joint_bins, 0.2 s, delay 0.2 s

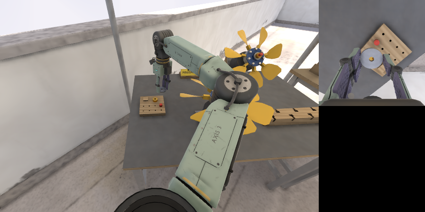R joints 45 106 -88 75 -75 96 -10, 821 -63 146, 0 0 -100, -65 76 0, 45. Torso joints 605. Base. Camera 239 -6 559, 72 -5 -69, -7 -100 0

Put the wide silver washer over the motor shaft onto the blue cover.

148 134 134 132 133 133 130 77 128 128 128 128
